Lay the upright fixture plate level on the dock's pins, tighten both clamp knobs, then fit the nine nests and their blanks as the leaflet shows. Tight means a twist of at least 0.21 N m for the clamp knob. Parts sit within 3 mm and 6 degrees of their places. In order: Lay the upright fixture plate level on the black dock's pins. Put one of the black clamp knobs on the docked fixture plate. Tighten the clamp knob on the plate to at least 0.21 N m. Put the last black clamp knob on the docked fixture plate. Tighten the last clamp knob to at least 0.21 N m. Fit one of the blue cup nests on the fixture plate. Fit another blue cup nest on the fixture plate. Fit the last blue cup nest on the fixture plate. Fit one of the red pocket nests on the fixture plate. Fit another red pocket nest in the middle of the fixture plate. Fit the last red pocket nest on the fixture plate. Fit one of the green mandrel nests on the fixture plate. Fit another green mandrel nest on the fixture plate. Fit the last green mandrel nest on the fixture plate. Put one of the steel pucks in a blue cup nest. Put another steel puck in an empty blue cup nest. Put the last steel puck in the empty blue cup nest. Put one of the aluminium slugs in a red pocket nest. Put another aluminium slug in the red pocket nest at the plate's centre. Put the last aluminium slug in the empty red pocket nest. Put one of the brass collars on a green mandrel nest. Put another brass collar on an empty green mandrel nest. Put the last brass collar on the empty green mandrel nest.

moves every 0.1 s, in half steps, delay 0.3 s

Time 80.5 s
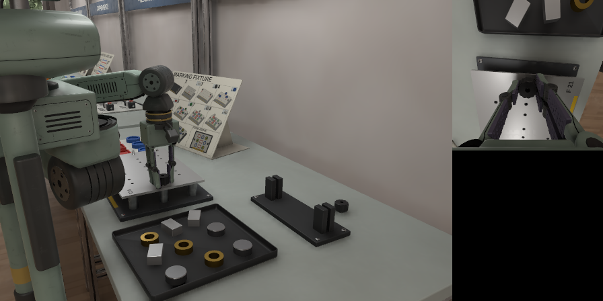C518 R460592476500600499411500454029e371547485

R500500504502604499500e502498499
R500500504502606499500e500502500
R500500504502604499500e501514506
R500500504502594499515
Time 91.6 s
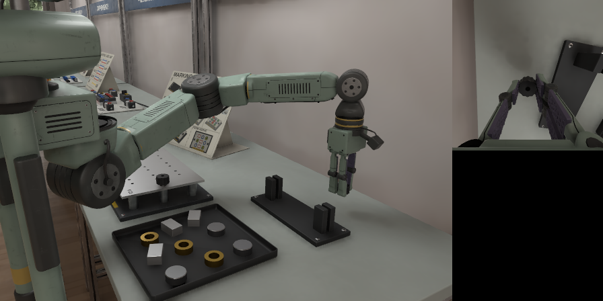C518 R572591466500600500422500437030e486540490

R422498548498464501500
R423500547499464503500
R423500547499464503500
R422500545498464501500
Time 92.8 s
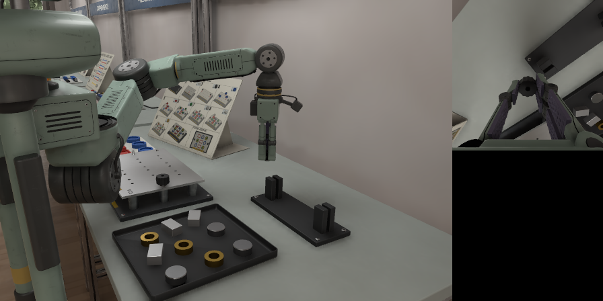C518 R526580494500600500485500401030e438534506

R452500528499480503500
R472500516500488500500
R490500506500494500500
R497500502
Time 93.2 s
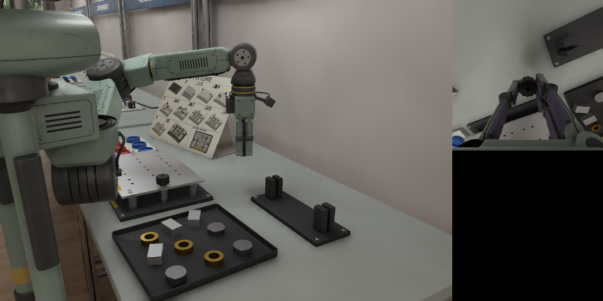C518 R509580505500600500511500401030e419534505

hold
hold
hold
B499503500
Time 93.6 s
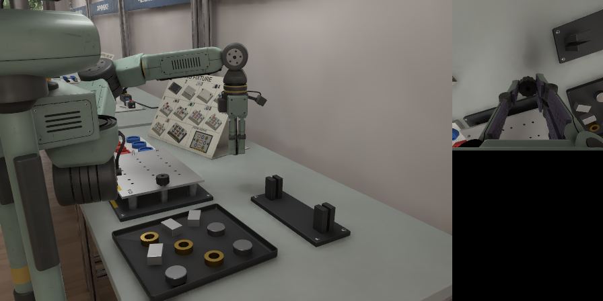C518 R507580506500600500515500401030e418534505

B496507500
B493512500
B490517500
B488522500
B485527500
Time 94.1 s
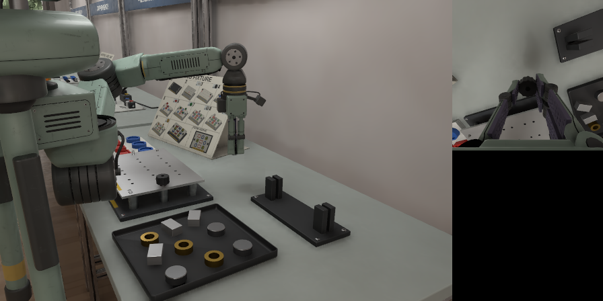C518 R506580506500600500515500401030e417534505

B483531500
B481534500
B480537500
B478540500
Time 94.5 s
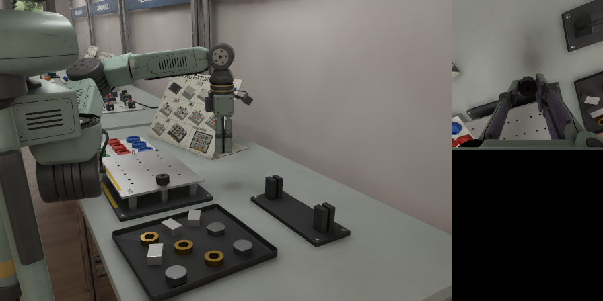C518 R496580510500600500515500401030e407534509

B477541500
B476542501
B477543501
B476544500
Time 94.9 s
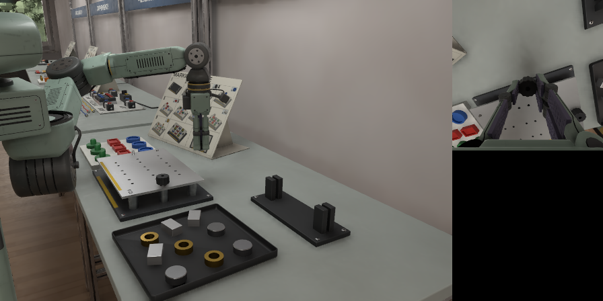C518 R477580518500600500515500401030e385534518

B476543500
B477542500
B479539500
B480536500
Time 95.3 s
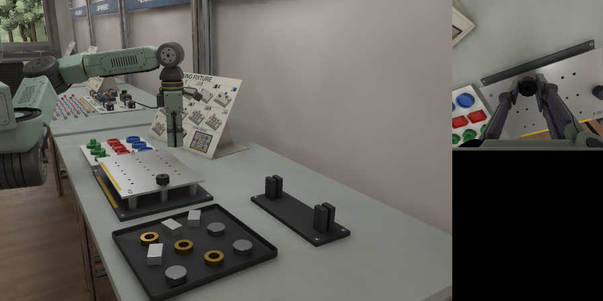C518 R457580527500600500515500401030e365534526

B481534500
B483531500
B485527500
B487523500
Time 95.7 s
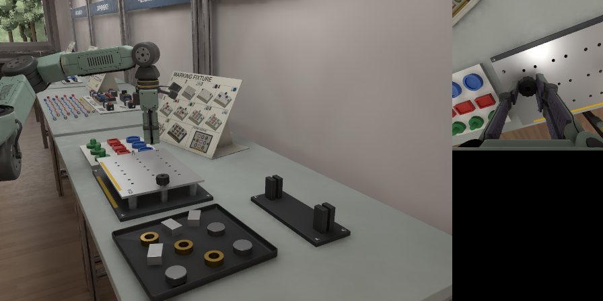C518 R439580534500600500515500401030e348534533

B490518500
B493513500
B496507500
hold
